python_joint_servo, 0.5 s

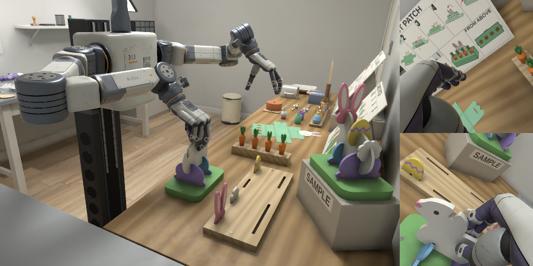R joints 83 56 -87 135 45 -83 80, 477 -172 127, 8 -1 -100, 100 1 8, 1, tips 14 38 124, 23 53 125, 6 53 125, -10 43 56, -22 42 51. L joints 82 57 -63 118 64 -90 56, 536 230 229, 0 0 -100, -100 0 0, 96, tips 15 12 123, 21 -106 124, 4 -106 125, -13 -107 122, -28 -104 102. Torso joints 632. Camera 855 -882 471, -44 83 -36, 88 47 3
right.servo_j([1.454, 0.980, -1.513, 2.354, 0.785, -1.452, 1.394])
right.gripper.move(0.001)
right.move_thumb(0.014, 0.038, 0.124)
right.move_index(0.023, 0.053, 0.125)
right.move_middle(0.006, 0.053, 0.125)
right.move_ring(-0.010, 0.043, 0.056)
right.move_little(-0.022, 0.042, 0.051)
left.servo_j([1.432, 0.991, -1.100, 2.064, 1.117, -1.571, 0.974])
left.gripper.move(0.096)
left.move_thumb(0.015, 0.012, 0.123)
left.move_index(0.021, -0.106, 0.124)
left.move_middle(0.004, -0.106, 0.125)
left.move_ring(-0.013, -0.107, 0.122)
left.move_little(-0.028, -0.104, 0.102)
torso.move(0.632)

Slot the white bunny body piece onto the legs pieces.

right.servo_j([1.422, 0.980, -1.530, 2.350, 0.741, -1.435, 1.404])
right.gripper.move(0.000)
right.move_thumb(0.016, 0.058, 0.116)
right.move_index(0.021, 0.043, 0.121)
right.move_middle(0.005, 0.043, 0.120)
right.move_ring(-0.011, 0.042, 0.056)
